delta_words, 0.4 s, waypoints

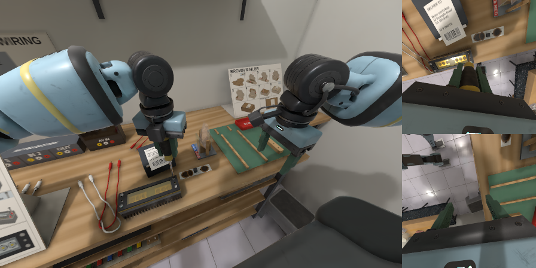R 195 282 243, 0 100 -1, -36 1 93, 75. L -94 279 263, 0 100 0, 99 0 -12, 29. Base. Head -21 39. Camera 472, 0 63 77, 100 0 0

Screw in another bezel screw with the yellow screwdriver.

R right 0 tipaway 0 L left 1 up 7 away 1 ccw 23 close 29 B500500500
